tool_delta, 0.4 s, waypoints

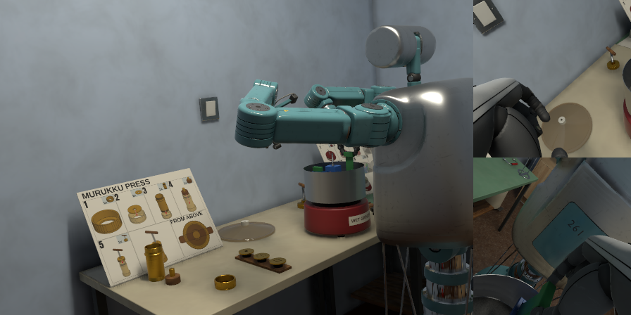R 360 246 1619, 4 100 0, 64 -3 -77, 20, tips 15 22 124, 15 71 125, 6 45 65. L 92 202 1518, 23 97 11, 44 0 -90, 25, tips 16 -19 106, 16 -75 108, 6 -43 74. Base. Camera 528, -1 14 99, 100 10 0

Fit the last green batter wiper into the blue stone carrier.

R499499535500500500485t500508498i501492498m500500500 L500500500500500500501t500500500i500500500m500500500 B500500500
